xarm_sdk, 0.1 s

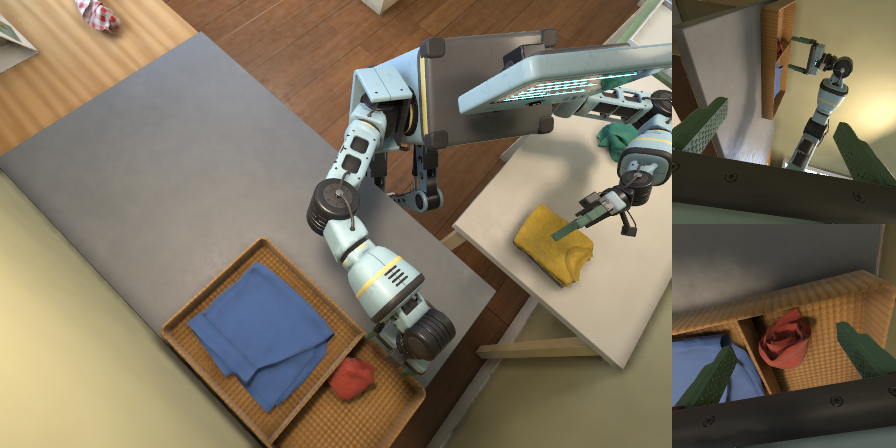R 649 -360 137, 10 -13 -99, 83 56 1, 103. L 471 151 220, 30 -93 -21, 0 -22 97, 110. Base. Camera 616 -608 1041, -30 21 -93, 23 96 14
right.set_servo_cartesian([649.3, -360.0, 137.2, 179.5, 9.5, 124.0])
right.set_gripper_position(799)
left.set_servo_cartesian([470.7, 150.5, 220.1, 102.3, -3.9, 16.7])
left.set_gripper_position(849)
base.move(0.0, 0.0, 0.0)

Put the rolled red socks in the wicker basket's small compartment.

right.set_servo_cartesian([631.2, -348.3, 153.6, 179.7, 14.5, 124.1])
right.set_gripper_position(850)
left.set_servo_cartesian([470.9, 150.2, 220.1, 102.3, -3.9, 16.7])
base.move(-0.2, -0.2, 0.0)
